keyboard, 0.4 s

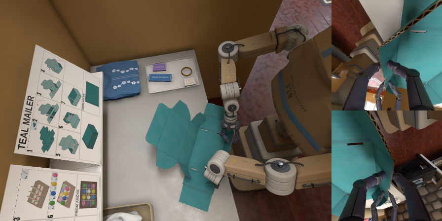R 248 1075 355, 8 88 -48, 91 -26 -31, 0, tips 0 -9 145, 0 7 146. L 204 1076 232, 36 88 33, -91 26 31, 0, tips 0 8 145, 0 -8 146. Base. Camera 1942, -8 89 46, 100 9 0

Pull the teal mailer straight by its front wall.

R> d2 w14 q4 L> d9 w12 q3
